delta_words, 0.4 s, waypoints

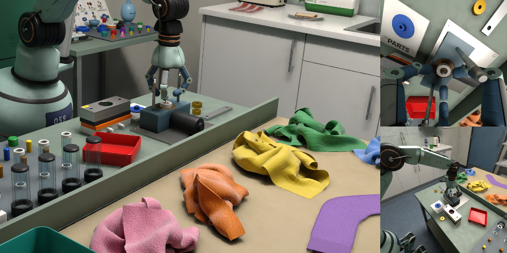R -35 483 1470, 0 100 -1, 81 -1 -58, 42, tips 0 -32 137, 23 13 132, -24 14 132. Base. Camera 570, 2 36 93, 100 -6 0

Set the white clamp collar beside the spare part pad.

R right 1 down 2 tipaway 0 close 4t500503496i502501501m499500501 B500501500
